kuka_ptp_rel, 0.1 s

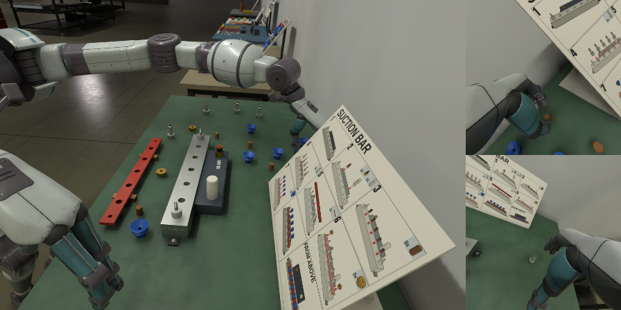R joints 138 59 -83 103 72 -80 48, 809 -311 180, 0 0 -100, 100 -6 0, 119, tips 21 -14 152, 30 130 154, 6 130 155. L joints 134 30 -101 44 93 -53 11, 1081 320 62, 0 0 -100, -100 9 0, 33, tips 22 -31 153, 34 -85 154, 9 -85 154. Torso joints 270. Base. Camera 1069 -444 497, -25 80 -54, 94 33 5

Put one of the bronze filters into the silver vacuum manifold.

L: PTP_REL {A1 -0.41, A2 -0.19, A3 0.15, A4 -0.51, A5 0.02, A6 0.24, A7 -0.34}
L: GRIP(32.5)
L: SET_thumb({thumb_x 0.1, thumb_y -1.4, thumb_z 0.0})
L: SET_index({index_x 0.0, index_y 1.5, index_z 0.0})
L: SET_middle({middle_x 0.0, middle_y 1.7, middle_z 0.4})
